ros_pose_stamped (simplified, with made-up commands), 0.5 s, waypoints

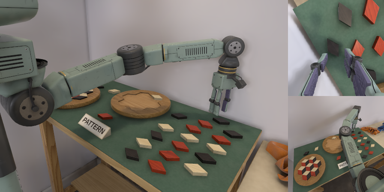R 789 -357 921, -1 1 -100, -89 45 1, 42. Base. Camera 21 -563 1270, 73 56 -38, 62 -79 3
pose: {position: {x: 0.7893, y: -0.3575, z: 0.9208}, orientation: {x: 0.526, y: -0.851, z: -0.004, w: 0.001}}
gripper: {position: 0.0424}
base: {forward: 0.0000, left: 0.0000, turn_left: 0.000}

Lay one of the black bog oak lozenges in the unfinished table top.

pose: {position: {x: 0.7909, y: -0.3729, z: 0.9161}, orientation: {x: 0.529, y: -0.849, z: 0.002, w: 0.000}}
base: {forward: -0.0002, left: -0.0001, turn_left: 0.000}
